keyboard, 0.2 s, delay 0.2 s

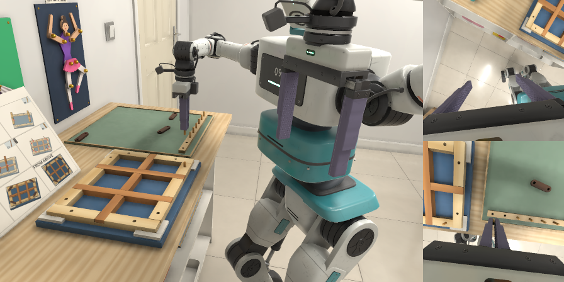R -81 433 1080, 0 100 0, 20 0 98, 7. L 163 224 480, 0 100 0, -38 0 92, 128. Base. Camera 537, 1 41 91, 100 -3 0

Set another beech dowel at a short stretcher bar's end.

R> a4 f1 s42 q3 x7
